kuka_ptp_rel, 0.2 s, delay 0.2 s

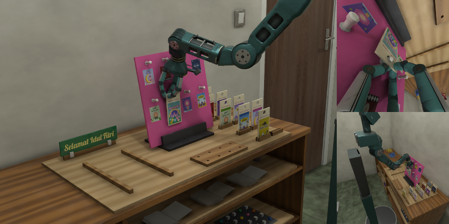R joints -18 33 75 -30 -88 -95, 608 142 222, 20 25 -95, -43 89 14, 2, tips 0 -9 152, 9 5 148, -8 5 152. Torso joints 838. Base. Camera -566 1298 676, 68 -67 -30, -71 -70 -4

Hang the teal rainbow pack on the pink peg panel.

PTP_REL {A1 -0.04, A2 0.05, A3 -0.13, A4 -0.03, A5 0.04, A6 0.06}
GRIP(6.6)
SET_thumb({thumb_x 0.0, thumb_y 1.0, thumb_z 0.3})
SET_index({index_x 6.0, index_y 4.0, index_z 1.0})
SET_middle({middle_x 0.9, middle_y 0.0, middle_z 0.1})
